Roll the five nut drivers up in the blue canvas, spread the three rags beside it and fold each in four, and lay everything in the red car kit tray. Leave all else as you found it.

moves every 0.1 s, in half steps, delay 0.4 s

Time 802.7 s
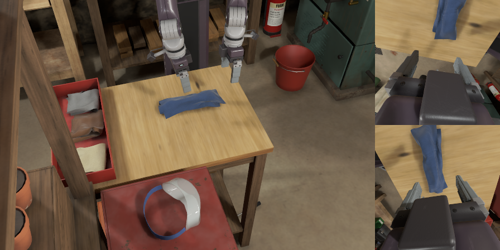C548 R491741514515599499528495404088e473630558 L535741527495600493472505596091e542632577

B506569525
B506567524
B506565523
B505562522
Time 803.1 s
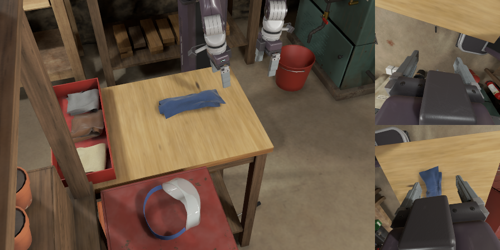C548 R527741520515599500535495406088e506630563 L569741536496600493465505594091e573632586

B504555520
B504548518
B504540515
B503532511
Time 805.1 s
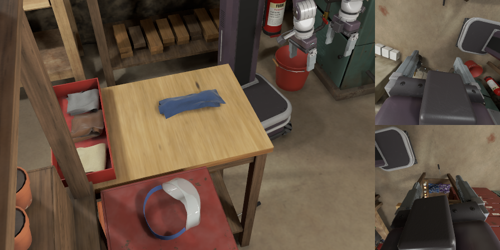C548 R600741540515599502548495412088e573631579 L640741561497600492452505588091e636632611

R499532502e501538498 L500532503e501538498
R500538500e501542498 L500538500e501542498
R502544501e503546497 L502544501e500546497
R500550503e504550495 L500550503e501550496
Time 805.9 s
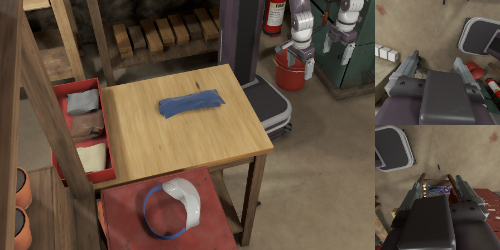C548 R600753540515599502547495412088e573642579 L640753561497600492452505588091e636643611

R500538503e501542498 L500538503e500542500
R499540502e501544498 L499540502e501544498
R499538502e500542500 L500538503e501542498
R500540503e501542498 L500540503e501544498
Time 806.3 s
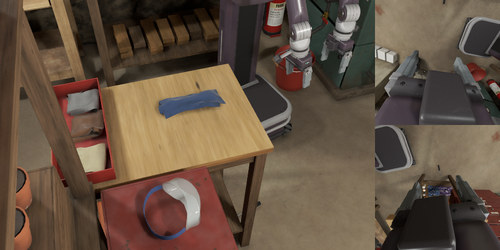C548 R600763540515599502547495412088e573652579 L640763561497600492452505588091e636653611

R500538503e501542498 L502538501e501542498
R500536503e500540500 L502536501e501542498
R499534502e500540500 L500536503e500540500
R500538503e501542498 L499536502e500542500
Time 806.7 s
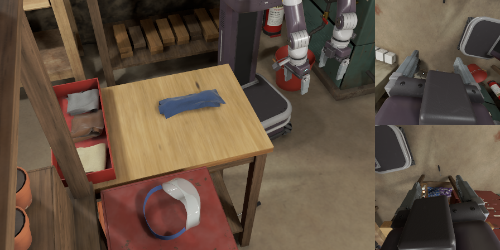C548 R600772540515599502548495412088e573661579 L640772561497600492452505588091e636662611

R502540501e501544498 L499540502e501544498
R500542503e501546498 L500542503e501546498
R499540502e500544500 L500540503e500544500
R499540502e501544498 L500540503e501546498
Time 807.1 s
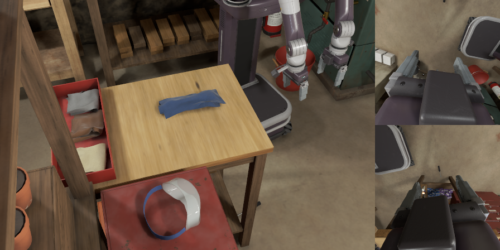C548 R600780540515599502548495412088e573669579 L640780561497600492452505588091e637671611

R500540503e501544498 L500540503e501544498
R502538501e501542498 L500538500e501542498
R502538501e501542498 L502538501e501542498
R499534502e500540500 L500536503e500540500
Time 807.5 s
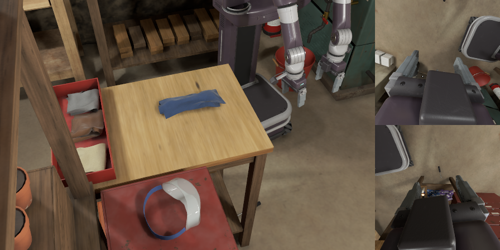C548 R600789540515599502548495412088e573678579 L640789561497600492452505588091e636680611

R499536502e500540500 L500538503e500542500
R500538503e501542498 L499538502e500542500
R500538503e501542498 L499538502e501542498
R500536503e500542500 L500536500e501540498
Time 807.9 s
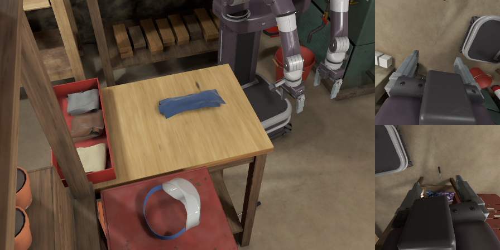C548 R600798540515599502548495412088e574687578 L640798561497600492452505588091e637689611

R500538500e501542498 L502538501e501542498
R500538500e501542498 L500538503e501542498
R499536502e501540498 L500536503e500540500
R500536503e500540500 L500536503e500540500
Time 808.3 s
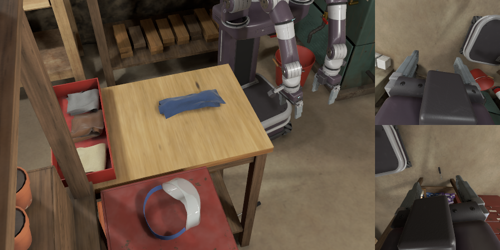C548 R600807540515599502548495412088e573696579 L640807561497600492452505588091e636697611

R500538503e501542498 L500538503e501542498
R502536501e501540498 L500536500e501540498
R499536502e501540498 L500536500e501540498
R499534502e500538500 L499534502e500538500
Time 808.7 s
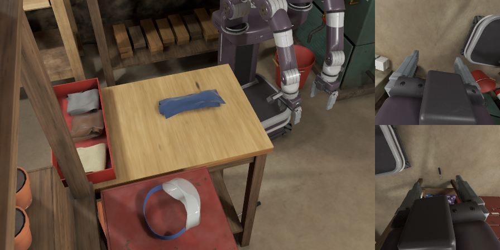C548 R600815540515599502548495412088e573704578 L640815561497600492452505588091e637705611

R500534503e500538500 L500536503e500540500
R502538501e501542498 L500538503e501542498
R500538500e501540498 L502536501e501540498
R499536502e501538498 L500534500e501538498
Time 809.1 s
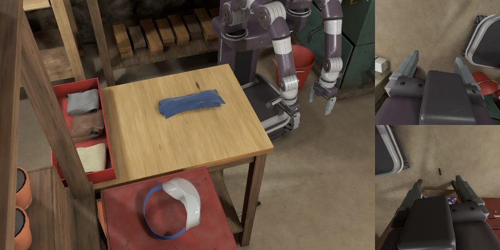C548 R600823540515599502548495412088e573713578 L640823561497600492452505588091e637714611

R500532503e500536500 L499532502e500536500
R500530503e500536500 L499532502e500536500
R500526500e499532502 L500528503e502534501
R500520500e499528502 L502520501e500528503
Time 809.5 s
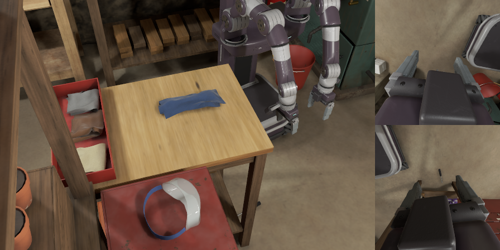C548 R600832540515599502548495412088e573721578 L640832561497600492452505588091e637722611

R500514503e500520500 L502514501e502520501
R502506501e500512500 L500508500e501512498
R500502500e500508500
Re500506500
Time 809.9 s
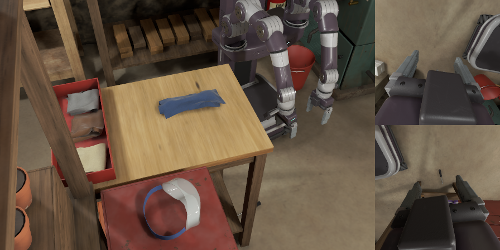C548 R600838540515599502548495412088e573728579 L640839561497600492452505588091e636729611

L500498503
hold
hold
hold
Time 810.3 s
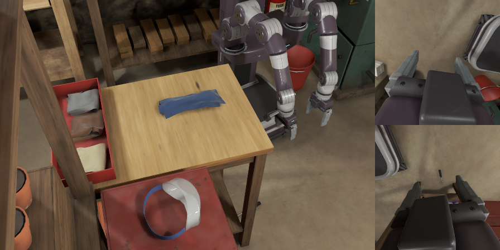C548 R600841540515599502548495412088e573731579 L640841561497600492452505588091e636732611

R502504501 L500504500
R502510501e503512497 L499512502e501514498
R499518502e501520498 L500518503e500522500
R499524502e500526500 L502522501e500526500
R500528500e501532498 L500528500e501532498
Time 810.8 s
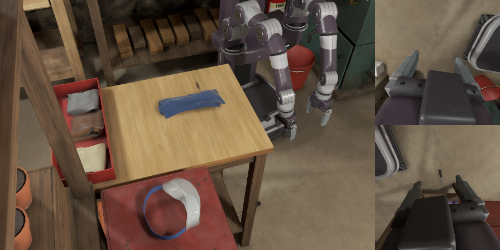C548 R600841540515599502548495412088e573731579 L640841561497600492452505588091e636732611

R502534501e503536497 L499536502e500538497
R500542503e503542497 L499542502e501544496
R499540502e501542498 L500540500e500542497
R499538502e501542498 L502538501e501540498
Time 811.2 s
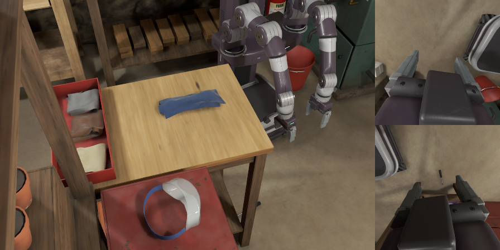C548 R600845540515599502547495412088e573735579 L640845561497600492452505588091e636736611

R500534500e501538498 L502534501e501538498
R502532501e501536498 L500532503e500536500
R500532503e501536498 L500532500e500536500
R500532503e500536500 L500532500e500536500
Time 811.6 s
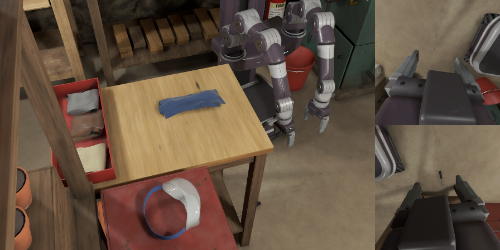C548 R600853540515599502547495412088e573743579 L640854561497600492452505588091e636744611

R500536500e501538498 L500536500e501538498
R500534500e501536498 L499532502e501536498
R499532502e500534500 L499530502e500534500
R499532502e500536500 L500532503e500536500
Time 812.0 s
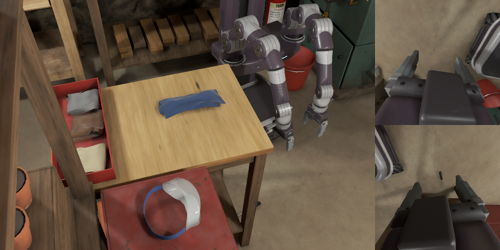C548 R600861540515599502548495412088e573750578 L640861561497600492452505588091e637752611

R499534502e500538500 L502536501e501538498
R502532501e500536500 L500532500e501536498
R502528501e500532500 L500530500e500534500
R500530500e501534498 L500532500e500536500
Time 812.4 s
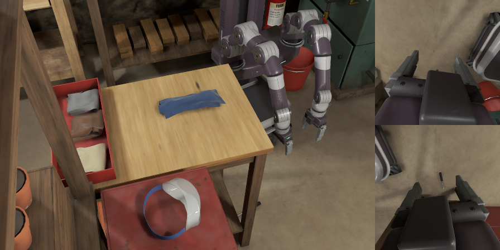C548 R600869540515599502548495412088e573758578 L640869561497600492452505588091e636759611

R500532500e501536498 L502532501e500536500
R499534502e501538498 L500534503e501536498
R500534503e501536498 L499532502e501536498
R500532500e501536498 L500532500e500536500
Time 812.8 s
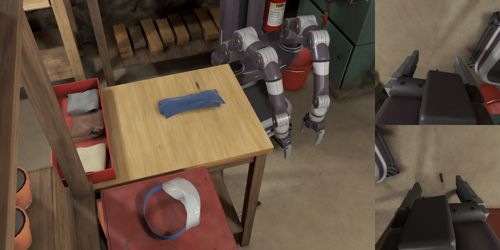C548 R600876540515599502548495412088e573765579 L640876561497600492452505588091e636767611

R500530500e500534500 L500530500e500534500
R499528502e500534500 L502530501e500532500
R500530503e500532500 L500530500e500532500
R502530501e501534498 L500530500e500534500
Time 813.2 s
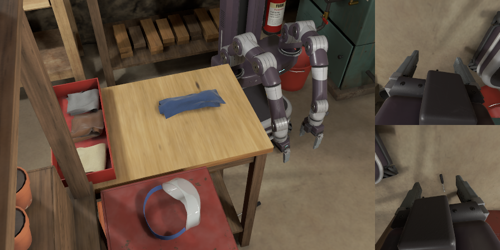C548 R600884540515599502547495412088e573773578 L640884561497600492452505588091e637774611

R500534500e501536498 L499532502e500536500
R500532500e500536500 L500532503e500536500
R499534502e500538500 L500534500e501538498
R499532502e500536500 L500534500e501536498
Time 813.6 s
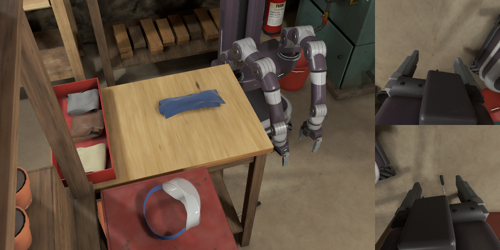C548 R600891540515599502547495412088e573780579 L640891561497600492452505588091e637781611

R500530500e501534498 L500532500e501534498
R500528500e501532498 L502528501e500532500
R502532501e501536498 L500532503e500534500
R502532501e500536500 L499532502e500534500
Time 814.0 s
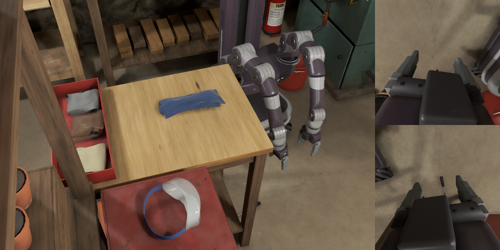C548 R600898540515599502548495412088e573787578 L640898561497600492452505588091e637789611

R500530500e500534500 L500530500e500534500
R500530500e500534500 L500530500e500534500
R499532502e501534498 L500532500e501536498
R500530500e501532498 L500530500e501534498
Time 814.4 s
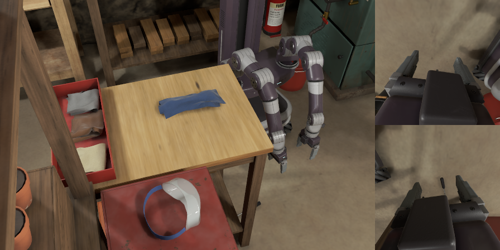C548 R600905540515599502547495412088e573795578 L640905561497600492452505588091e637796611

R500530500e501534498 L500530500e501532498
R500528500e500532500 L500528503e500530500
R499528502e500532500 L500530503e500532500
R500528500e500532500 L500530500e500534500
